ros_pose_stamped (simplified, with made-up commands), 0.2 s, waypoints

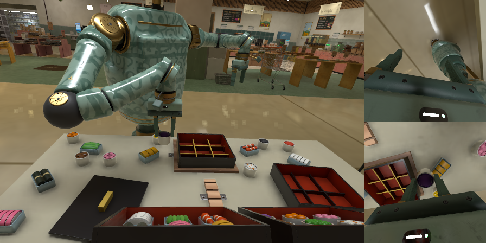R 299 -193 119, 1 0 -100, -74 -67 -1, 44. L 291 398 209, -1 0 -100, 0 -100 0, 110. Base. Camera 707 -640 447, -54 73 -42, 78 62 7
right_pose: {position: {x: 0.2990, y: -0.1928, z: 0.1191}, orientation: {x: -0.913, y: 0.408, z: -0.002, w: 0.002}}
right_gripper: {position: 0.0437}
left_pose: {position: {x: 0.2909, y: 0.3985, z: 0.2090}, orientation: {x: -1.000, y: 0.000, z: 0.004, w: 0.000}}
left_gripper: {position: 0.1100}
base: {forward: 0.0000, left: 0.0000, turn_left: 0.000}

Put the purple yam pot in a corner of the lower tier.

right_pose: {position: {x: 0.3030, y: -0.1356, z: 0.1198}, orientation: {x: -0.913, y: 0.409, z: -0.001, w: 0.004}}
right_gripper: {position: 0.0415}
left_pose: {position: {x: 0.2908, y: 0.3985, z: 0.2090}, orientation: {x: -1.000, y: 0.000, z: 0.004, w: -0.001}}
base: {forward: -0.0001, left: 0.0002, turn_left: 0.000}
